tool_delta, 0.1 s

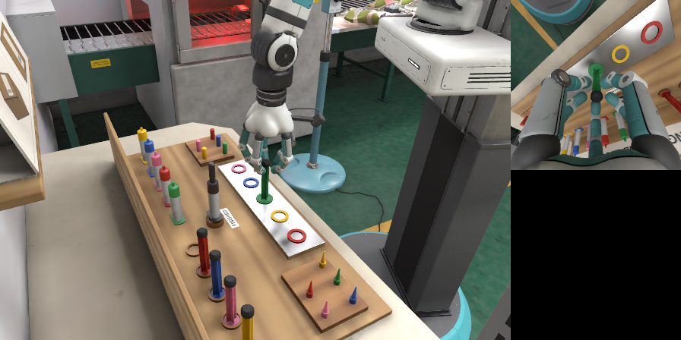R 30 464 705, -3 100 -1, -89 -3 -46, 33, tips 0 -25 145, 22 -7 145, 14 20 145, -15 20 145, -22 -7 145. Base. Camera 588, 1 56 83, 100 -1 0

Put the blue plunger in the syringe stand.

R504505463500500500503t500499502i503498502m501502501r499502501l497499502 B500500500
